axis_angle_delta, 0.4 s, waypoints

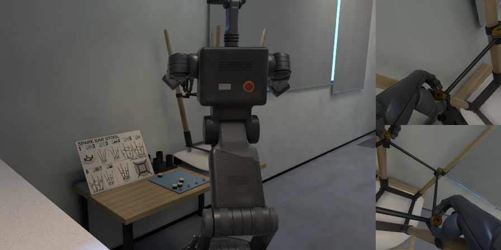R 653 -200 1047, -1 -4 -100, 94 35 -2, 28, tips 14 26 124, 24 68 125, 7 69 125, -10 40 64, -21 39 58. L 687 143 1046, 0 2 -100, -90 -45 -1, 27, tips 16 -26 124, 23 -68 125, 6 -68 125, -10 -40 64, -21 -39 58. Base. Camera -1428 278 1266, 98 -6 -21, -6 -100 0

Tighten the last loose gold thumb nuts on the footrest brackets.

right position: 0.1 0.0 0.0; rotation: 0.02 -0.05 -1.00 19.1; gripper: 0.6; thumb: 0.3 2.6 -0.8; index: -0.2 -1.2 -0.3; middle: -0.1 -1.3 -0.4; ring: 0.0 0.0 -0.2; little: 0.1 0.0 -0.1
left position: 0.0 0.1 0.0; rotation: 0.03 0.05 -1.00 19.2; gripper: 0.6; thumb: 0.1 -2.4 -0.8; index: -0.1 1.1 -0.3; middle: 0.0 1.1 -0.5; ring: 0.0 0.0 -0.2; little: 0.1 -0.1 -0.2
base: 0.0 0.0 0.0
